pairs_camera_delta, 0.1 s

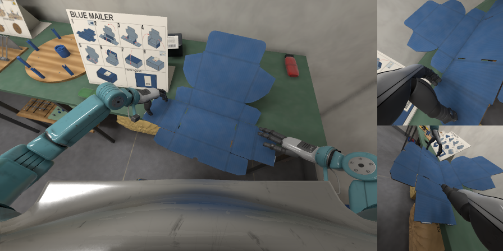R 344 107 537, -4 39 92, -59 -75 29, 30, tips 55 104 74, 27 143 97, 4 153 102. L -141 -89 633, 10 36 93, -67 71 -20, 78, tips 16 0 125, 21 -94 125, 4 -93 125. Base. Head 0 63. Camera 1348, 0 -45 -89

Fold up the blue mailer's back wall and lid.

R: position x=-51 y=-9 z=+15 rotation rx=-0.2 ry=-0.3 rz=+0.0 thumb thumb_x=+0 thumb_y=+0 thumb_z=+0 index index_x=+0 index_y=+0 index_z=+0 middle middle_x=+0 middle_y=-1 middle_z=+1 | L: position x=+0 y=+4 z=+5 rotation rx=+0.4 ry=+0.3 rz=-0.2 grip=-3 thumb thumb_x=-1 thumb_y=-3 thumb_z=+0 index index_x=+0 index_y=+0 index_z=+0 middle middle_x=+0 middle_y=+0 middle_z=+0 | head pan=+0.0 tilt=-0.1
